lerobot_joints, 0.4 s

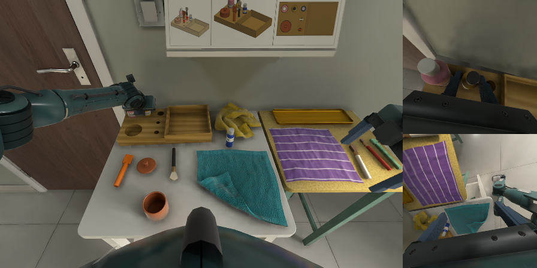R joints 112 90 -106 123 -82 85 -57, 348 -354 206, 9 17 -98, -100 0 -9, 110. L joints 82 24 -112 53 65 -36 54, 723 231 59, 64 3 -77, 5 -100 0, 39. Torso joints 408. Base. Head 0 46. Camera 110 0 538, 70 0 -72, 0 -100 0
{"right_j1.pos": 111.6, "right_j2.pos": 89.9, "right_j3.pos": -106.2, "right_j4.pos": 123.5, "right_j5.pos": -81.5, "right_j6.pos": 84.9, "right_j7.pos": -56.8, "right_grip.pos": 100, "left_j1.pos": 82.4, "left_j2.pos": 23.7, "left_j3.pos": -111.7, "left_j4.pos": 52.6, "left_j5.pos": 65.5, "left_j6.pos": -35.9, "left_j7.pos": 53.9, "left_grip.pos": 36, "t1.pos": 408.2, "forward.pos": 0.0, "left.pos": 0.0, "turn_left.pos": 0.0, "pan.pos": 0.0, "tilt.pos": 45.7}

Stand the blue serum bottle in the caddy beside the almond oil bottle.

{"right_j1.pos": 111.6, "right_j2.pos": 89.9, "right_j3.pos": -106.2, "right_j4.pos": 123.5, "right_j5.pos": -81.5, "right_j6.pos": 84.9, "right_j7.pos": -56.8, "right_grip.pos": 100, "left_j1.pos": 85.6, "left_j2.pos": 27.8, "left_j3.pos": -111.9, "left_j4.pos": 61.7, "left_j5.pos": 61.8, "left_j6.pos": -39.2, "left_j7.pos": 59.0, "left_grip.pos": 36, "t1.pos": 408.3, "forward.pos": 0.0, "left.pos": 0.0, "turn_left.pos": 0.0, "pan.pos": 0.0, "tilt.pos": 45.7}
